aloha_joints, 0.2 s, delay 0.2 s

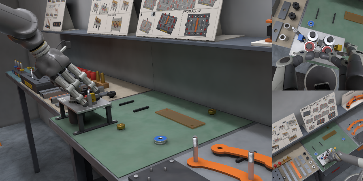R joints 39 -14 46 127 -10 41 96, 527 51 116, 48 -10 -87, -15 -99 3, 12, tips 0 -20 158, 30 94 177, 0 15 161, -30 95 177. Torso joints 593. Base. Camera -132 -750 388, 76 60 -27, 60 -80 -9
[0.687, -0.249, 0.809, 2.212, -0.180, 0.717, 1.677, 0.08, 0.000, -0.020, 0.158, 0.030, 0.094, 0.177, 0.000, 0.015, 0.161, -0.030, 0.095, 0.177, 0.593, 0.000, 0.000, 0.000]

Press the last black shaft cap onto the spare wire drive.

[0.684, -0.254, 0.804, 2.208, -0.178, 0.724, 1.671, 0.00, 0.000, -0.018, 0.157, 0.030, 0.094, 0.177, 0.000, 0.011, 0.159, -0.030, 0.094, 0.176, 0.593, 0.000, 0.000, 0.000]
